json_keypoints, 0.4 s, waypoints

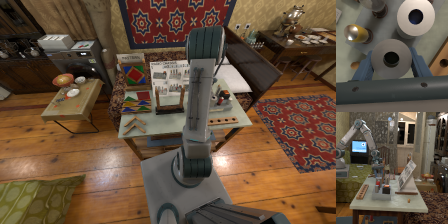R 458 -330 137, 15 -35 -92, -92 -39 -1, 54. Base. Camera -7 126 767, 56 -19 -81, -33 -95 0
{"arm": {"points": [439.3, -288.5, 248.1, 492.0, -316.0, 137.5, 423.5, -344.6, 136.9]}, "base": [0.0, 0.0, 0.000]}

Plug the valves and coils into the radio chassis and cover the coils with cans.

{"arm": {"points": [439.4, -288.6, 240.2, 487.4, -318.0, 129.5, 428.3, -342.7, 129.0]}, "base": [-0.2, 0.0, 0.000]}
